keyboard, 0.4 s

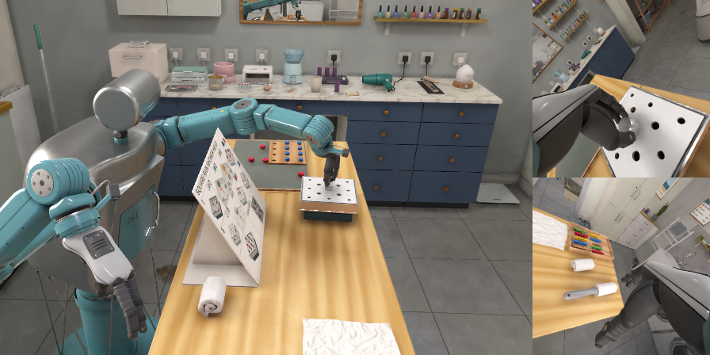R -229 516 574, 0 100 0, 71 0 -71, 96, tips 15 -12 123, 21 106 124, 4 106 125. L 207 649 1313, 0 100 0, -42 0 -91, 27, tips 15 -23 124, 21 -65 125, 4 -64 125. Base. Camera 1588, 0 44 90, 100 -1 0

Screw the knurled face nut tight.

L> d1 s1 e29 x18 thumb 0 -10 -3 index 0 7 -2 middle 0 3 -1
